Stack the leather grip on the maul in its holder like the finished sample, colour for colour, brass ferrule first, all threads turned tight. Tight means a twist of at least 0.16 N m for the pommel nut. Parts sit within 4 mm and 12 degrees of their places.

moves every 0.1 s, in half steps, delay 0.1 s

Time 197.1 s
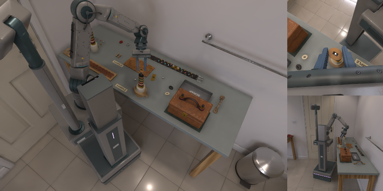C555 R503719448503579439400500495032e433625456

R498502499
R498510499
R500520500
R500536500
R500544500500498500500e504518530
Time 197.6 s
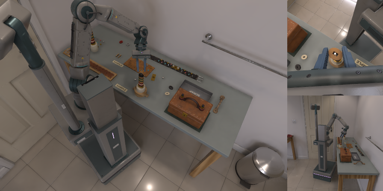C555 R503721448503579439400500495032e433626457

R500540500
R500528500
R500516500
R500506500501500498516
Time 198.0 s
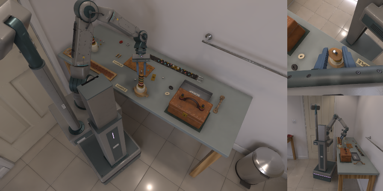C555 R503729448503579438400500494032e434629462

hold
hold
hold
R499496502
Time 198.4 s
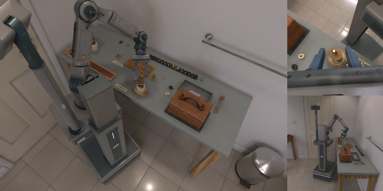C555 R503730448504579439400500494048e434629463

R498482514
R500464529500500500503
R514450539
R533448538500498500500
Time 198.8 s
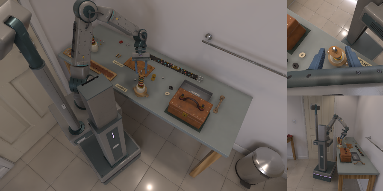C555 R503726451504579439400500494051e433628462

R563474521499494502500
R584510502499492502500
R586548494500494500500
R576572494500494500500
